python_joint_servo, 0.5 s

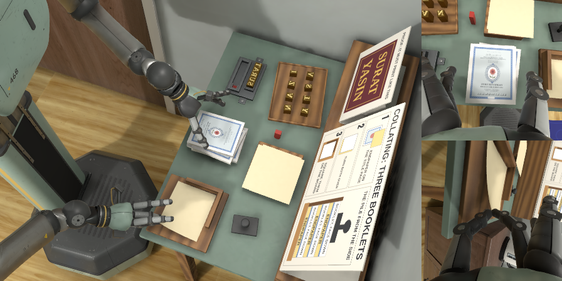R joints 25 49 -105 103 52 -25 46, 429 -158 51, 81 31 -51, 47 19 86, 0, tips 0 -8 146, 23 92 138, 0 6 148, -23 82 143. L joints -8 23 -28 113 8 -61 115, 510 160 106, 62 -5 -78, -8 -100 0, 126, tips 0 76 145, 23 -103 129, 0 -74 147, -23 -103 129. Torso joints 907. Base. Camera 738 -511 1413, -15 42 -90, 96 27 -4
right.servo_j([0.438, 0.860, -1.836, 1.800, 0.903, -0.443, 0.808])
right.gripper.move(0.000)
right.move_thumb(0.000, -0.008, 0.146)
right.move_index(0.023, 0.092, 0.138)
right.move_middle(0.000, 0.006, 0.148)
right.move_ring(-0.023, 0.082, 0.143)
left.servo_j([-0.134, 0.399, -0.494, 1.978, 0.133, -1.067, 2.007])
left.gripper.move(0.126)
left.move_thumb(0.000, 0.076, 0.145)
left.move_index(0.023, -0.103, 0.129)
left.move_middle(0.000, -0.074, 0.147)
left.move_ring(-0.023, -0.103, 0.129)
torso.move(0.907)
base.move(0.000, 0.000, 0.000)

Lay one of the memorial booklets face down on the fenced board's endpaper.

right.servo_j([0.433, 0.850, -1.832, 1.780, 0.899, -0.438, 0.817])
right.move_thumb(0.000, 0.001, 0.142)
right.move_middle(0.000, -0.007, 0.142)
right.move_ring(-0.023, 0.083, 0.143)
left.servo_j([-0.117, 0.393, -0.516, 1.961, 0.161, -1.071, 1.997])
